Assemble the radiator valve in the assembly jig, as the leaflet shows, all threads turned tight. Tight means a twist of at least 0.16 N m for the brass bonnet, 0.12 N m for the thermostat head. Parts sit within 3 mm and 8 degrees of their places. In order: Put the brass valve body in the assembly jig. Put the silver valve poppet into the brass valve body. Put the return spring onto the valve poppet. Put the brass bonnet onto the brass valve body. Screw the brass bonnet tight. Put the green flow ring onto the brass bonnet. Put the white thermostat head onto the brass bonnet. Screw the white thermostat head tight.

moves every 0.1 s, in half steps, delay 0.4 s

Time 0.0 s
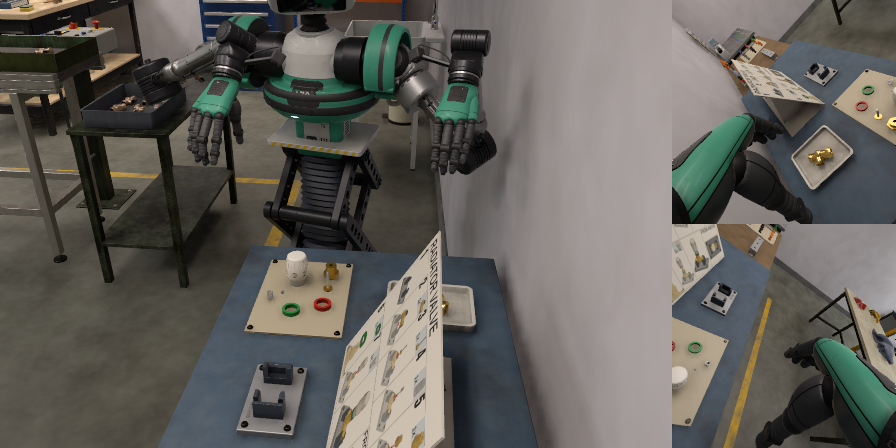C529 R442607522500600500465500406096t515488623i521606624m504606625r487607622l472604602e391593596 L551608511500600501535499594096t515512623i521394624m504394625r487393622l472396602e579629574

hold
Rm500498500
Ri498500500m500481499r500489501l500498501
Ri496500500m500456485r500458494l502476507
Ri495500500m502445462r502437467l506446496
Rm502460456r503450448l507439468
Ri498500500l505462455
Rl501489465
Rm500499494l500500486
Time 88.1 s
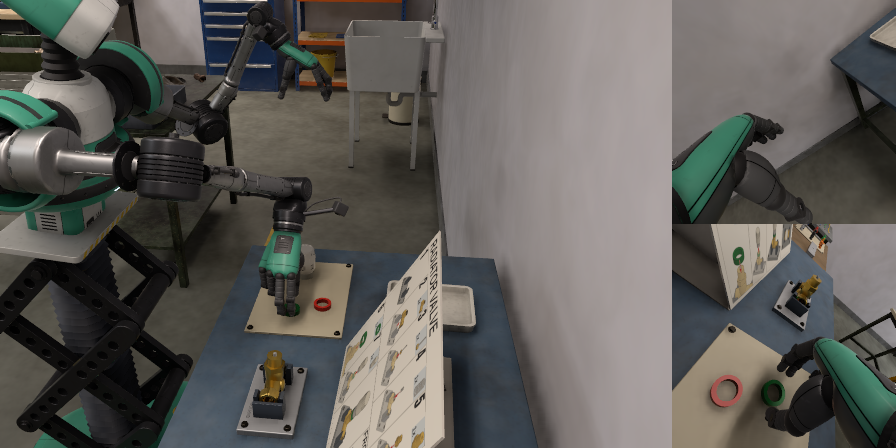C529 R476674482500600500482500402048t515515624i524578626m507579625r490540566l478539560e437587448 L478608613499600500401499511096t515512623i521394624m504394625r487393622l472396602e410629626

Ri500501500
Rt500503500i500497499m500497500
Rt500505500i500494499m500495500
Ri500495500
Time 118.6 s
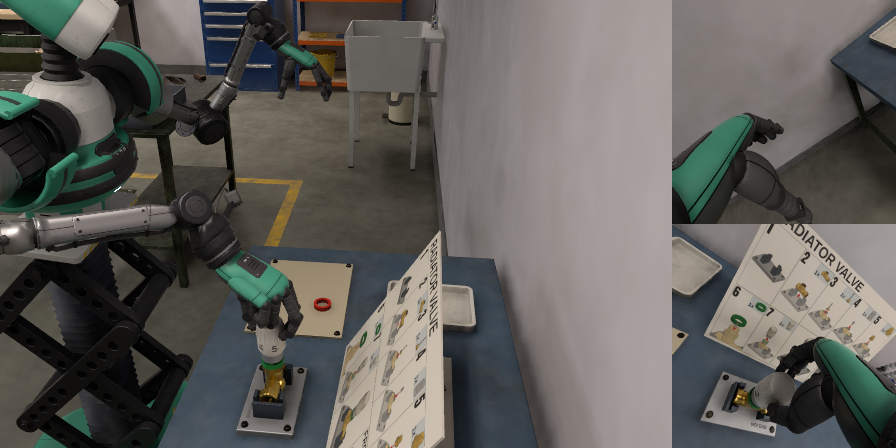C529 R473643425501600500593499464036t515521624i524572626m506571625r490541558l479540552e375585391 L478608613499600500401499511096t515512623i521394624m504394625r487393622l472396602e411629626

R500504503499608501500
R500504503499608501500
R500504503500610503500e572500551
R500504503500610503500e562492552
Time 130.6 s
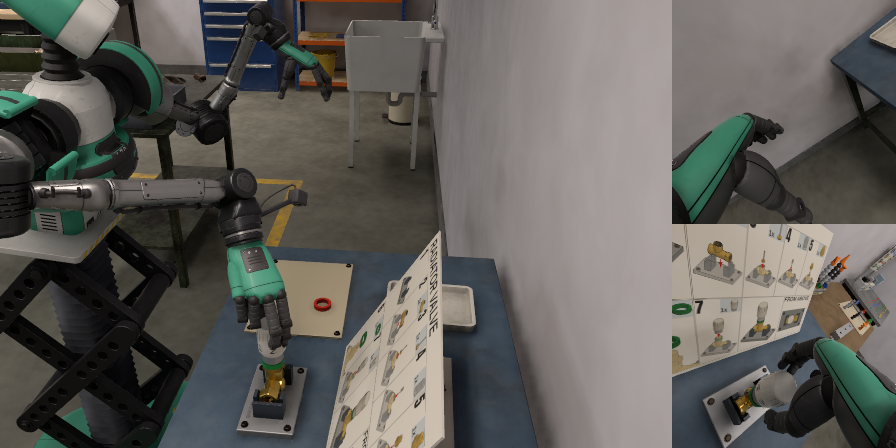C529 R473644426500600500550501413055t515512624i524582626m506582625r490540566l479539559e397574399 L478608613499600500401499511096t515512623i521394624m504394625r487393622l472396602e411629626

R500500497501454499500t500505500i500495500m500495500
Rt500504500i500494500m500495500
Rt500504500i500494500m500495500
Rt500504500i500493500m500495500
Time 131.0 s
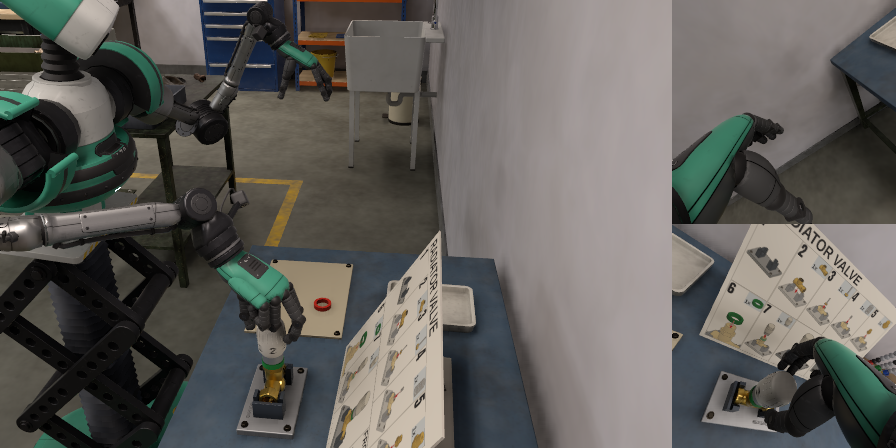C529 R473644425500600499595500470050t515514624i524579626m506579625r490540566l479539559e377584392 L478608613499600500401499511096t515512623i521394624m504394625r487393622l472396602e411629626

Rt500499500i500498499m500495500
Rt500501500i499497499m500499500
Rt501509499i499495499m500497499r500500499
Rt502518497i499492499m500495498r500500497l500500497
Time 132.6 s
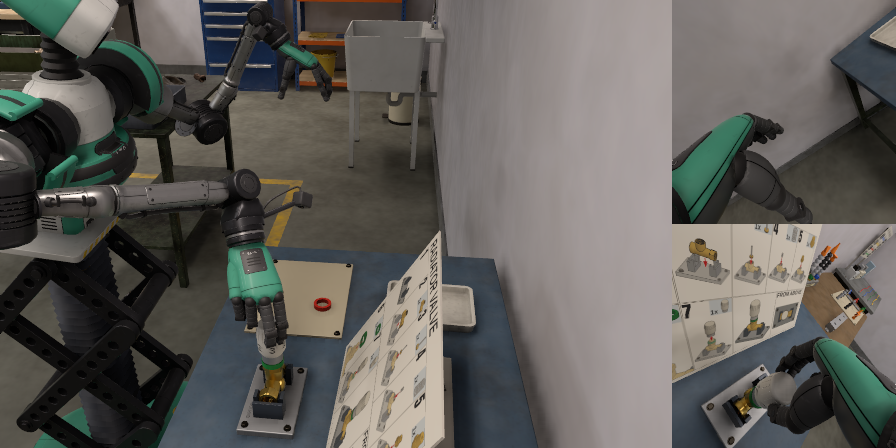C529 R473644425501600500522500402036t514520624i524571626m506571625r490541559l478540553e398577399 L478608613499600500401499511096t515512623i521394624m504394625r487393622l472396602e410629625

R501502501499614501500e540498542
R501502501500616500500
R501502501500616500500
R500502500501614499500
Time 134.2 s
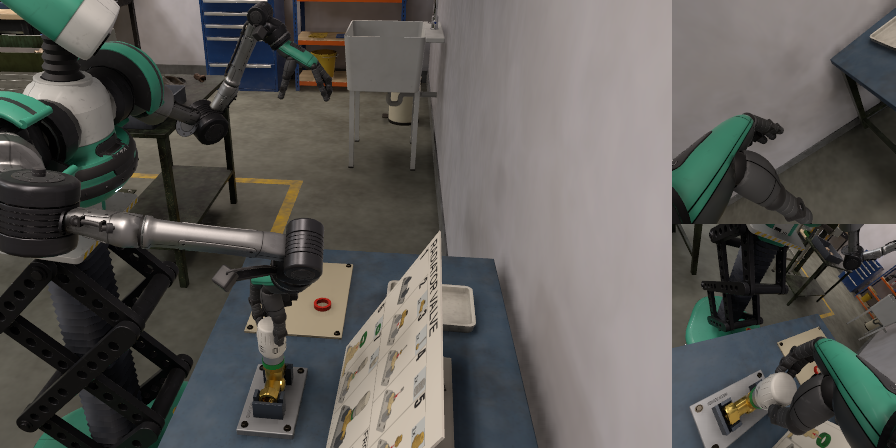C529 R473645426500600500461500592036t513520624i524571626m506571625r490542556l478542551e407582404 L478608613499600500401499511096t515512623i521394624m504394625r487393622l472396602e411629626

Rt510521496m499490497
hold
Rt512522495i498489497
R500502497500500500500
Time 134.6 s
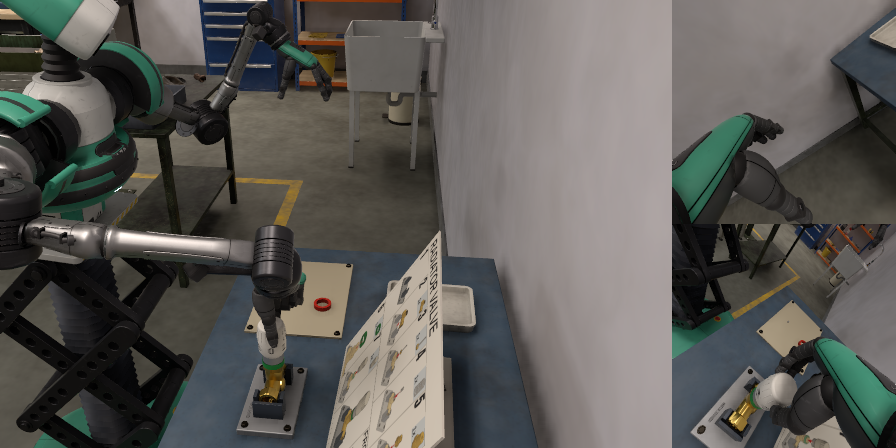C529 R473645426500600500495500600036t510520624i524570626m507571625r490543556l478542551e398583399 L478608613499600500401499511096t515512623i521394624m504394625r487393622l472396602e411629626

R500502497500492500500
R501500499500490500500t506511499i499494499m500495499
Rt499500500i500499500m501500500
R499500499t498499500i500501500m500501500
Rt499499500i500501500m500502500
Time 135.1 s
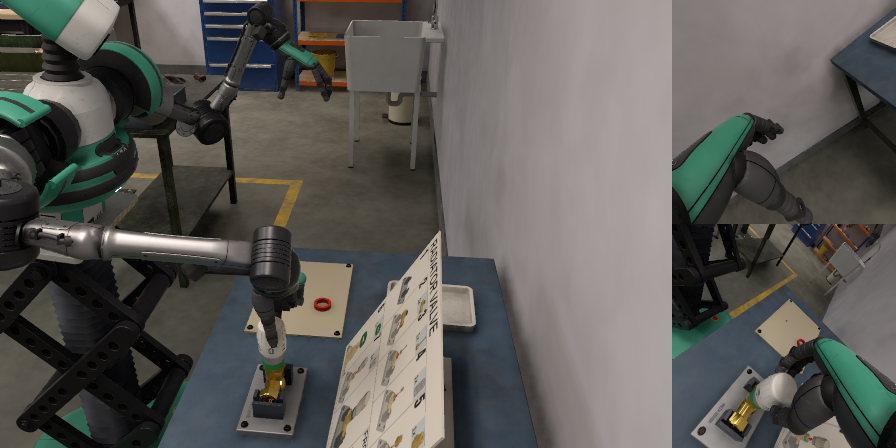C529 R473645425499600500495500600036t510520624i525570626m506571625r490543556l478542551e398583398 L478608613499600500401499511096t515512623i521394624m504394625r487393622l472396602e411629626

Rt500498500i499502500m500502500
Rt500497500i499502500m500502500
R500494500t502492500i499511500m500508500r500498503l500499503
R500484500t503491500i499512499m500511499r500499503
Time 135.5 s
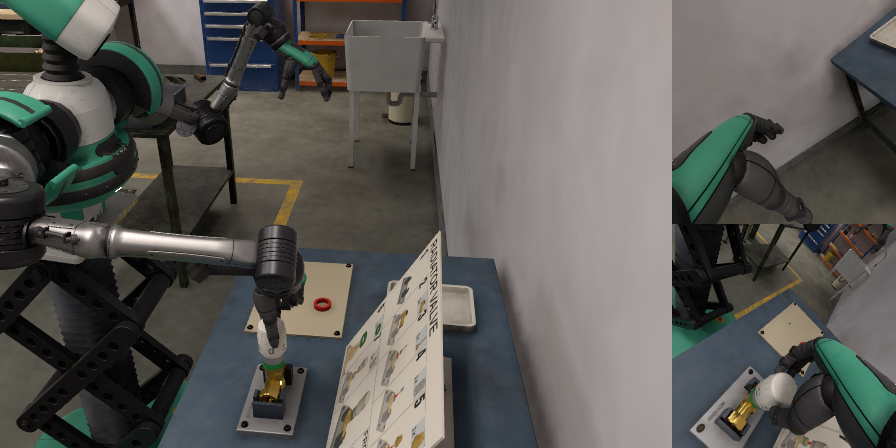C529 R473645425499600500490500600039t510518624i525572626m506573625r490543556l478542551e399583399 L478608613499600500401499511096t515512623i521394624m504394625r487393622l472396602e411629626

R500468500500498500500t504494500i500509499m500508499r500498506l501498506
R497452500500496500500t503498500i500503500m500503500l500499503
R491444502500482500500l500500503
R480446502500462500500i500499500r500500502l500500502
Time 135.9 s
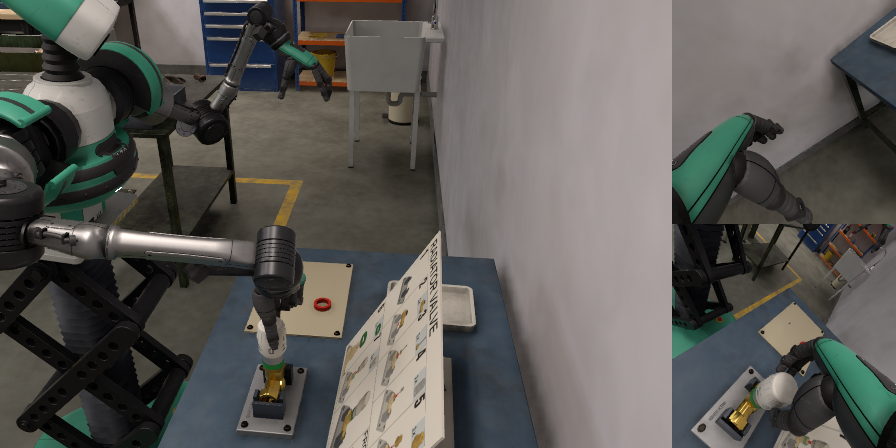C529 R473644425499600500491500600047t510515624i524576626m506577626r490543557l478542551e398583399 L478608613499600500401499511096t515512623i521394624m504394625r487393622l472396602e411629626

R473450503500446500500r500500502
R469456504500436500500r500500502
R471464504499442501500r500500502l501500501
R480474502500458503500
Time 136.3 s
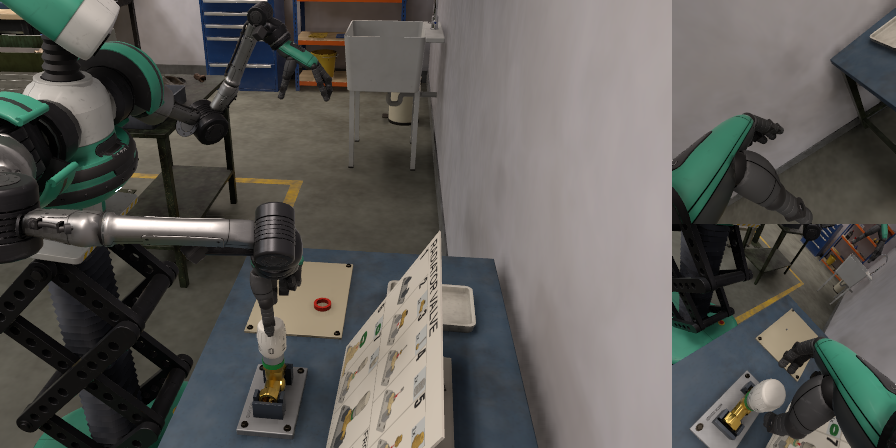C529 R472635425500600500485500599061t514509624i524585626m506584625r490541562l478540556e398580399 L478608613499600500401499511096t515512623i521394624m504394625r487393622l472396602e411629626

R487488501500474503500
R496496501l500499501
hold
hold
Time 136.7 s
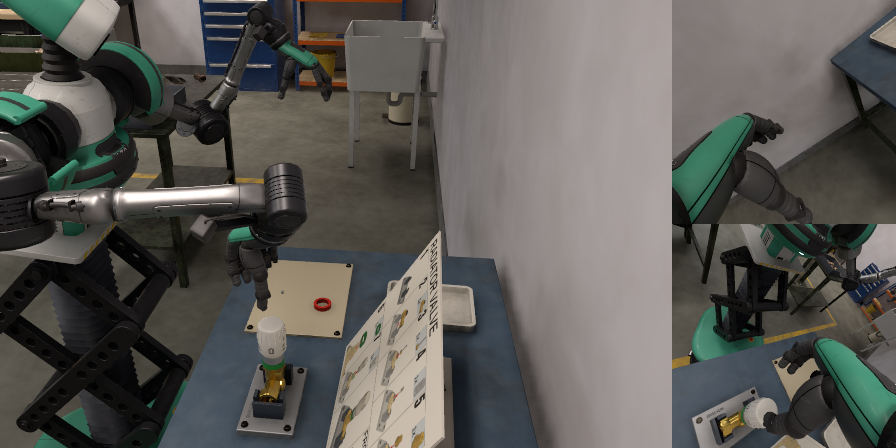C529 R466626426500600500446500584060t515509624i524584625m506584625r490541565l478540558e401577401 L478608613499600500401499511096t515512623i521394624m504394625r487393622l472396602e411629626

hold
hold
hold
hold
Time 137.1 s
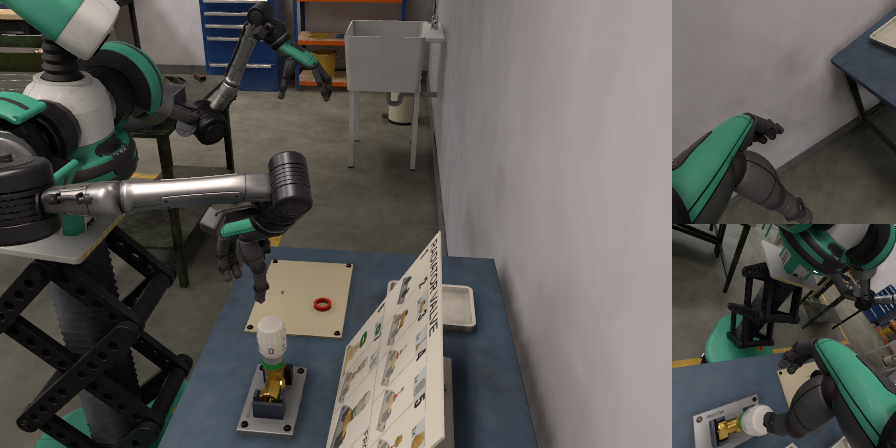C529 R465624426499600500436500577060t515509624i524584625m506584625r490541566l479539559e403577402 L478608613499600500401499511096t515512623i521394624m504394625r487393622l472396602e411629626

hold
hold
hold
hold
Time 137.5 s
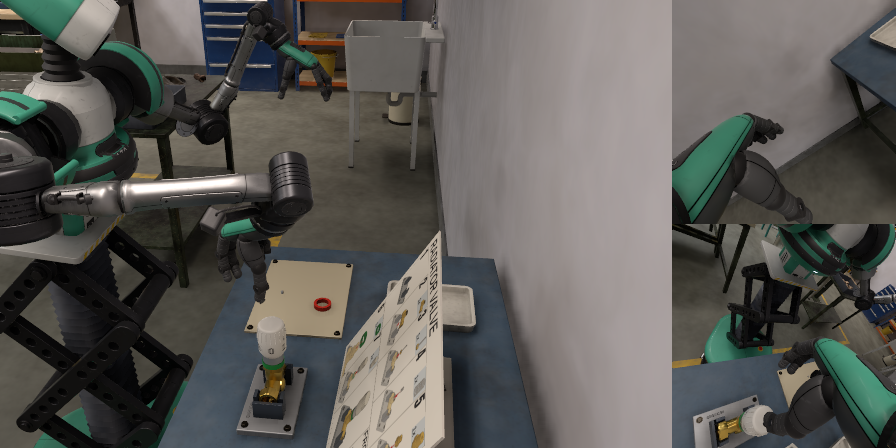C529 R465624426499600500436500577060t515509624i524584625m506584625r490541566l478539560e403577402 L478608613499600500401499511096t515512623i521394624m504394625r487393622l472396602e411629626

hold
hold
hold
hold
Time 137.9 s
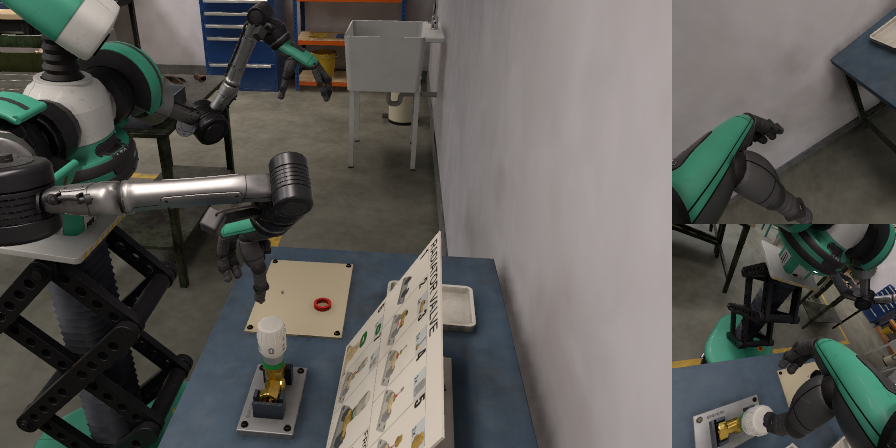C529 R465624426499600500436500577060t515509624i524584625m506584625r490541566l478539560e403577402 L478608613499600500401499511096t515512623i521394624m504394625r487393622l472396602e411629626

done
